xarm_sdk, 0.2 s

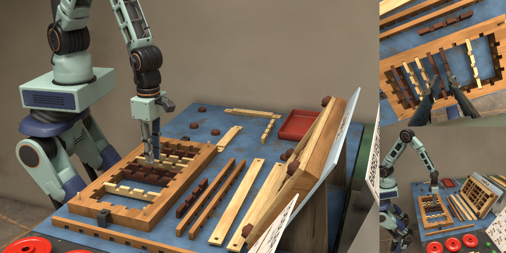R 396 -217 87, 0 0 -100, -19 -98 0, 22. Base. Camera 871 -1296 658, -29 88 -38, 95 30 -3
arm.set_servo_cartesian([395.7, -216.9, 86.8, -179.9, 0.1, -10.9])
arm.set_gripper_position(138)
base.move(0.0, 0.0, 0.0)

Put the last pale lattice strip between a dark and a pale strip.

arm.set_servo_cartesian([425.3, -174.2, 90.8, -179.9, 0.1, -19.8])
